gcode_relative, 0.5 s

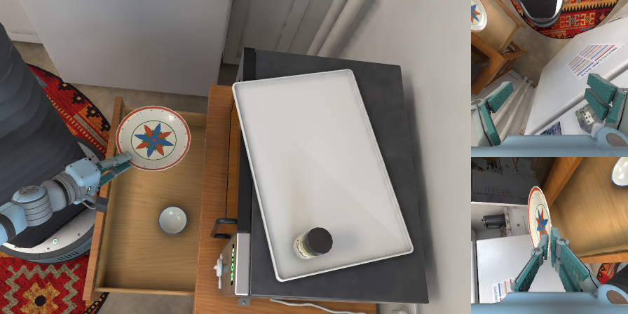R 231 -319 885, 87 3 -50, -49 -11 -86, 3. L 538 84 1244, 0 0 -100, 0 100 0, 120. Camera 129 -647 1784, 32 17 -93, 73 -67 13

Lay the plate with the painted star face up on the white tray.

T1 G91 G1 X30.7 Y-2.2 Z107.6 A-2.5 B-12.1 C-2.2 S0.3
